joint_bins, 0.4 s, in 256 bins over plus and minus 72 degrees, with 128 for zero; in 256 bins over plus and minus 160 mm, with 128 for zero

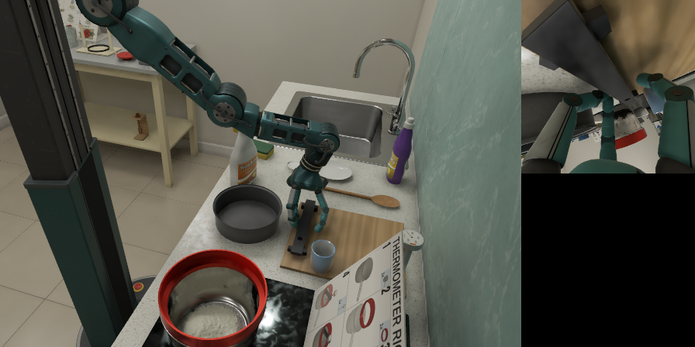R joints 6 41 40 2 -100 78, 520 -132 941, -19 -58 -79, 26 -81 53, 32, tips 0 -7 152, 49 28 153, -8 5 152. Torso joints 835. Base. Camera 366 -884 1641, 5 81 -58, 100 -4 4

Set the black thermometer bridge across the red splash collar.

128 128 128 128 128 128 34 128 128 128 118 122 130 128 128 128 128 128 128 128
